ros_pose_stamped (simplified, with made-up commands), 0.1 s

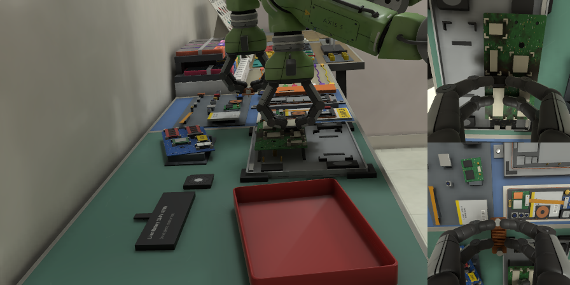R 484 -164 76, 0 -6 -100, -100 1 0, 5, tips 17 -12 130, 18 10 130, -18 16 130, -18 -16 130. L 396 37 39, 1 11 -99, 100 -1 1, 17, tips 18 17 130, 18 -15 130, -18 -15 130, -18 15 130. Base. Camera 419 1044 324, 12 -95 -29, -99 -10 -8
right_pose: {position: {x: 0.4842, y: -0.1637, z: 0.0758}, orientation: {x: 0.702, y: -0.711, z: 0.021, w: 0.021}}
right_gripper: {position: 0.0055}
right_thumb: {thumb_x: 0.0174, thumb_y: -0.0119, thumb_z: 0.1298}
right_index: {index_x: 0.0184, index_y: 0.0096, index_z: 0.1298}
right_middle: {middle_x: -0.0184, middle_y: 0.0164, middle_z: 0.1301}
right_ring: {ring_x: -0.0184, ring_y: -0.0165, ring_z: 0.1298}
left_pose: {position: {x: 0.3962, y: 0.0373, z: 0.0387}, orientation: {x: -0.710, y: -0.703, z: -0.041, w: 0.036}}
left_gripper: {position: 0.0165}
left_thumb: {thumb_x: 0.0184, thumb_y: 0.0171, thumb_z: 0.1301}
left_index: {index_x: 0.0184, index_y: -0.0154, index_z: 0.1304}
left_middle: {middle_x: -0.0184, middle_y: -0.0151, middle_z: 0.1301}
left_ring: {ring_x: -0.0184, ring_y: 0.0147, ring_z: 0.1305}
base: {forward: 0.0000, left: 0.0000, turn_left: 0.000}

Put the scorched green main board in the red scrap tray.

right_pose: {position: {x: 0.4843, y: -0.1637, z: 0.0759}, orientation: {x: 0.702, y: -0.711, z: 0.022, w: 0.022}}
right_gripper: {position: 0.0000}
right_thumb: {thumb_x: 0.0179, thumb_y: 0.0022, thumb_z: 0.1205}
right_index: {index_x: 0.0194, index_y: -0.0124, index_z: 0.1137}
right_middle: {middle_x: -0.0174, middle_y: -0.0066, middle_z: 0.1142}
right_ring: {ring_x: -0.0194, ring_y: 0.0075, ring_z: 0.1138}
left_pose: {position: {x: 0.4029, y: 0.0644, z: 0.0545}, orientation: {x: -0.704, y: -0.708, z: -0.040, w: 0.037}}
left_gripper: {position: 0.0021}
left_thumb: {thumb_x: 0.0184, thumb_y: 0.0101, thumb_z: 0.1261}
left_index: {index_x: 0.0184, index_y: -0.0034, index_z: 0.1244}
left_middle: {middle_x: -0.0184, middle_y: -0.0031, middle_z: 0.1241}
left_ring: {ring_x: -0.0184, ring_y: 0.0017, ring_z: 0.1235}
base: {forward: 0.0001, left: -0.0001, turn_left: 0.000}
